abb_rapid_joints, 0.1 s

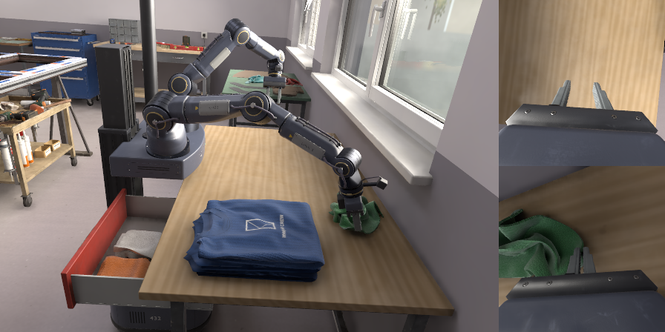R joints 14 74 -41 31 34 55 -24, 707 -453 836, 33 1 -94, -20 -98 -8, 5. L joints -7 43 -60 74 39 87 -142, 489 376 1011, -1 -42 -91, -100 2 0, 43. Torso joints 541. Base. Camera 320 -1348 1421, 4 91 -41, 100 -1 7
T_ROB_R: MoveAbsJ [14.2,74.1,-40.8,31.4,34.5,54.8,-23.8], vmax, fine, tool0;
T_ROB_R: g_MoveTo 5.1;
T_ROB_L: MoveAbsJ [-7.1,43.1,-60.2,74.0,39.5,86.6,-141.6], vmax, fine, tool0;
T_ROB_L: g_MoveTo 43.1;
Set_torso [540.8];
Set_base [0.0,0.0,0.0];

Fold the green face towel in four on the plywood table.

T_ROB_R: MoveAbsJ [13.3,71.8,-40.3,31.9,33.5,58.4,-25.8], vmax, fine, tool0;
T_ROB_R: g_MoveTo 6.3;
Set_base [0.1,0.0,0.0];
